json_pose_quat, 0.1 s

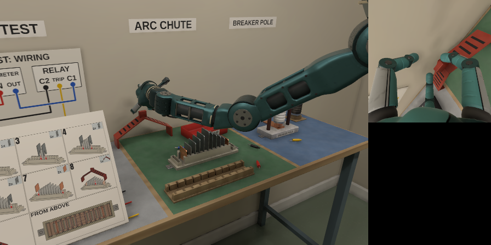R 815 38 1021, 76 -33 -56, -51 22 -83, 54, tips 0 -35 152, 30 18 152, -30 18 152. Base. Camera 41 744 1361, 57 -73 -38, -79 -62 -1
{"arm": {"position": [0.815, 0.038, 1.021], "rotation": [0.257, -0.485, 0.738, -0.392], "gripper": 0.054, "thumb": [0.000, -0.035, 0.152], "index": [0.030, 0.018, 0.152], "middle": [-0.030, 0.018, 0.152]}, "base": [0.000, 0.000, 0.000]}

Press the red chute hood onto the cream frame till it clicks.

{"arm": {"position": [0.815, 0.038, 1.018], "rotation": [0.258, -0.485, 0.738, -0.392], "gripper": 0.055, "thumb": [0.000, -0.036, 0.152], "index": [0.031, 0.019, 0.152]}}
